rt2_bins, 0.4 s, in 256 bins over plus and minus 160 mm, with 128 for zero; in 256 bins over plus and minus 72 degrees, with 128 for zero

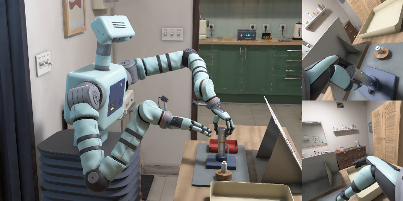R 490 -206 236, 57 62 -54, 78 -61 13, 81, tips 13 -10 103, 18 89 104, 3 90 105. L 545 55 147, 0 0 -100, -94 33 1, 28, tips 12 -19 105, 18 -60 105, 3 -59 105. Camera 726 -1706 729, -26 93 -24, 96 26 -1

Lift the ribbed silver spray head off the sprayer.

0 128 128 128 128 128 128 0 128 128 128 128 128 128 128 128 128 128 128 129 127 128 210 214 128 128 128 128 128 128 128 128 128
